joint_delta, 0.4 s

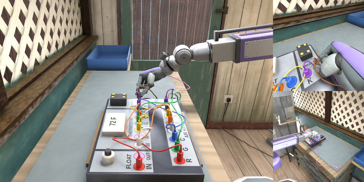R joints 3 82 68 -2 -34 60, 759 -10 90, 41 47 -78, 67 -73 -9, 0, tips 14 40 122, 15 64 122, 7 34 75, -8 30 69, -17 30 61. Torso joints 686. Base. Camera 790 829 467, -2 -92 -40, -100 2 0

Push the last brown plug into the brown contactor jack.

R482515515419427529500t501505498i500496499m500500500r500500499l501500500 B500500500
